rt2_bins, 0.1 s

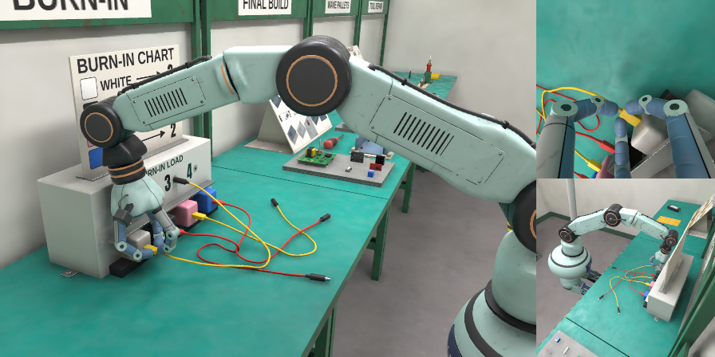R 565 -130 820, -23 0 -97, 87 -44 -21, 15, tips 0 -20 132, 13 1 134, -14 1 134. Base. Camera 351 603 1254, 1 -93 -36, -100 -2 3

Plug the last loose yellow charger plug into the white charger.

0 126 129 128 128 128 128 255 128 128 128 128 128 128 128 128 128 128 128 128
